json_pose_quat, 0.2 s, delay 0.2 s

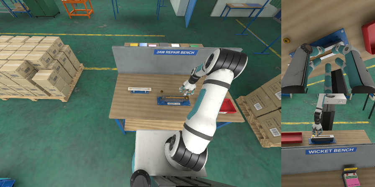R 580 -223 149, 0 1 -100, -98 -17 0, 41, tips 0 -29 146, 27 -9 146, 16 23 146, -17 23 146, -27 -9 146. Base. Camera 14 187 944, 56 1 -83, 3 -100 0
{"arm": {"position": [0.580, -0.223, 0.149], "rotation": [0.004, -0.766, 0.642, 0.003], "gripper": 0.041, "thumb": [0.000, -0.029, 0.146], "index": [0.027, -0.009, 0.146], "middle": [0.016, 0.023, 0.146], "ring": [-0.017, 0.023, 0.146], "little": [-0.027, -0.009, 0.146]}, "base": [0.000, 0.000, 0.000]}

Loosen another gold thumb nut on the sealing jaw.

{"arm": {"position": [0.561, -0.260, 0.149], "rotation": [0.002, -0.635, 0.772, 0.000], "index": [0.028, -0.009, 0.146], "middle": [0.017, 0.023, 0.146], "little": [-0.028, -0.009, 0.146]}}
